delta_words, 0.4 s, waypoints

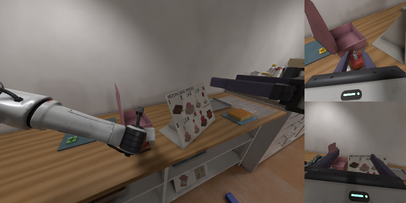R 233 71 305, -48 7 87, 88 4 48, 128. L -61 359 409, -4 60 80, 100 1 4, 48. Base. Camera 456, 0 42 91, 100 0 0

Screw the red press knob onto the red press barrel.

L left 17 up 28 near 70 tipnear 4
